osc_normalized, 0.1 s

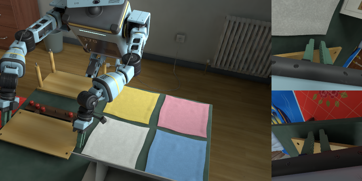R 808 -182 23, 48 2 -88, -88 0 -48, 15. L 803 202 25, 48 -1 -88, 88 2 48, 15. Base. Camera 1453 595 981, -74 -18 -65, -29 96 7

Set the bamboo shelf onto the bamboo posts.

[0.003, 0.018, 0.000, 0.000, 0.000, 0.000, 0.72, 0.002, -0.020, 0.000, 0.000, 0.000, 0.000, 0.72, 0.000, 0.000, 0.000]
